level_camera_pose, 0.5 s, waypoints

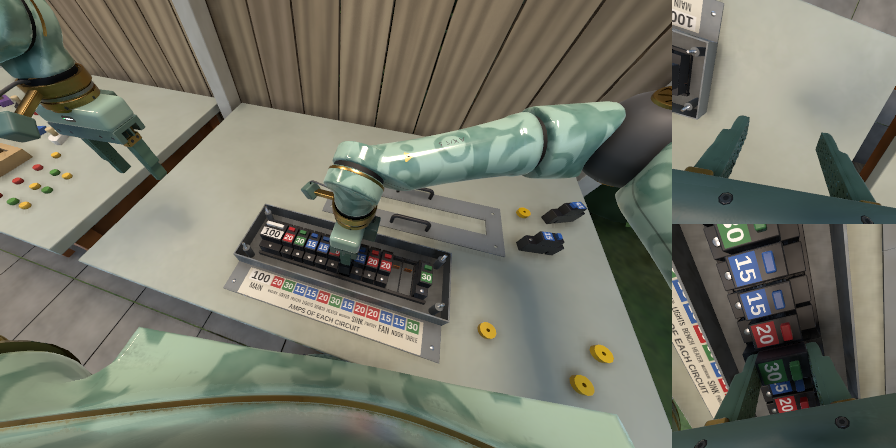R 28 419 217, 0 100 0, 31 0 95, 43. L -353 278 306, 0 100 -1, -97 0 22, 66. Base. Head 9 56. Camera 489, 0 83 55, 100 0 0
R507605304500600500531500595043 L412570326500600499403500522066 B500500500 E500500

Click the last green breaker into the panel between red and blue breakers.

R507611304500600500531500595031 E499500
